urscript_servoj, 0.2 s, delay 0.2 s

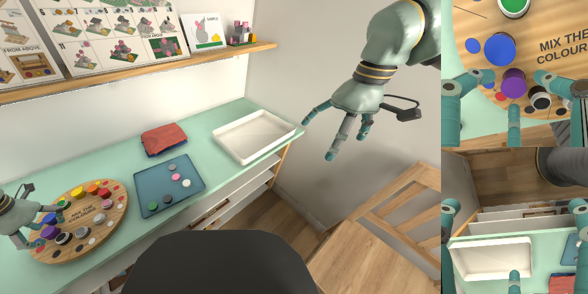R joints 110 56 -82 108 -125 141 91, 423 -305 1114, 0 0 -100, 0 100 0, 142, tips 0 -82 147, 71 41 147, -71 41 147. L joints 75 98 -93 108 -118 85 -56, 286 564 844, 0 0 -100, 75 -66 0, 57, tips 0 36 146, 32 -18 146, -31 -19 146. Torso joints 342. Base. Camera 107 0 1381, 72 -1 -69, -1 -100 0
servoj([1.9257, 0.9845, -1.4321, 1.8882, -2.1899, 2.4642, 1.5899]) # right
rq_move(0) # right
set_thumb([0.000, -0.082, 0.147]) # right
set_index([0.071, 0.041, 0.147]) # right
set_middle([-0.071, 0.041, 0.147]) # right
servoj([1.3046, 1.7113, -1.6296, 1.8849, -2.0662, 1.4854, -0.9705]) # left
rq_move(152) # left
set_thumb([0.000, 0.036, 0.146]) # left
set_index([0.032, -0.018, 0.146]) # left
set_middle([-0.031, -0.019, 0.146]) # left
set_torso([0.342])
set_base([0.000, 0.000, 0.0000])

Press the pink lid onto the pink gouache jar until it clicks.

servoj([1.9249, 0.9838, -1.4326, 1.8866, -2.1902, 2.4635, 1.5894]) # right
servoj([1.3102, 1.5454, -1.5404, 1.9955, -2.1587, 1.6294, -0.7503]) # left
rq_move(159) # left
set_thumb([0.000, 0.032, 0.146]) # left
set_index([0.029, -0.016, 0.146]) # left
set_middle([-0.029, -0.017, 0.146]) # left
set_base([0.000, 0.000, -0.0003])
